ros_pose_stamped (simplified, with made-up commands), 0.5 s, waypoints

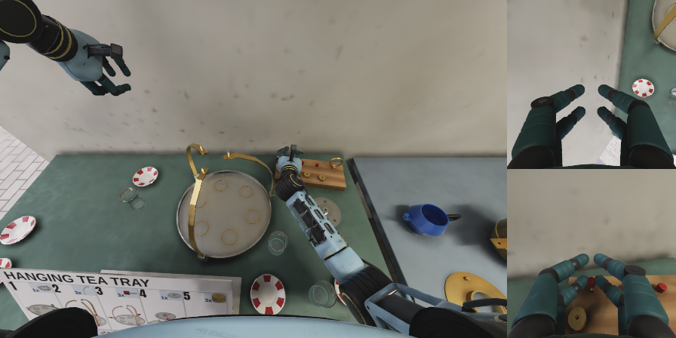R 635 -142 81, 93 -16 -34, -17 -99 0, 5, tips 19 -11 131, 19 11 131, -19 12 132, -19 -12 132. L 580 329 407, 65 0 -76, -76 0 -65, 17, tips 19 17 131, 19 -17 131, -19 -17 131, -19 17 131. Base. Head 0 52. Camera 128 1 634, 61 0 -79, 0 -100 0
right_pose: {position: {x: 0.6347, y: -0.1419, z: 0.0809}, orientation: {x: 0.815, y: -0.070, z: 0.572, w: 0.050}}
right_gripper: {position: 0.0055}
right_thumb: {thumb_x: 0.0185, thumb_y: -0.0110, thumb_z: 0.1309}
right_index: {index_x: 0.0186, index_y: 0.0107, index_z: 0.1314}
right_middle: {middle_x: -0.0186, middle_y: 0.0117, middle_z: 0.1320}
right_ring: {ring_x: -0.0186, ring_y: -0.0121, ring_z: 0.1322}
left_pose: {position: {x: 0.5800, y: 0.3293, z: 0.4067}, orientation: {x: -0.662, y: 0.665, z: -0.243, w: 0.244}}
left_gripper: {position: 0.0174}
left_thumb: {thumb_x: 0.0186, thumb_y: 0.0165, thumb_z: 0.1312}
left_index: {index_x: 0.0186, index_y: -0.0171, index_z: 0.1313}
left_middle: {middle_x: -0.0186, middle_y: -0.0166, middle_z: 0.1313}
left_ring: {ring_x: -0.0186, ring_y: 0.0167, ring_z: 0.1314}
base: {forward: 0.0000, left: 0.0000, turn_left: 0.000}
head: {pan: -0.001, tilt: 0.909}

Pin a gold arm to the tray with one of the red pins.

right_pose: {position: {x: 0.6355, y: -0.1419, z: 0.2816}, orientation: {x: 0.815, y: -0.070, z: 0.573, w: 0.050}}
right_gripper: {position: 0.0054}
right_thumb: {thumb_x: 0.0185, thumb_y: -0.0109, thumb_z: 0.1309}
right_index: {index_x: 0.0186, index_y: 0.0106, index_z: 0.1314}
right_middle: {middle_x: -0.0186, middle_y: 0.0018, middle_z: 0.1285}
right_ring: {ring_x: -0.0186, ring_y: -0.0020, ring_z: 0.1286}
left_pose: {position: {x: 0.5800, y: 0.3296, z: 0.4066}, orientation: {x: -0.662, y: 0.665, z: -0.243, w: 0.244}}
left_thumb: {thumb_x: 0.0186, thumb_y: 0.0174, thumb_z: 0.1311}
left_ring: {ring_x: -0.0186, ring_y: 0.0167, ring_z: 0.1315}
base: {forward: 0.0001, left: -0.0001, turn_left: 0.000}
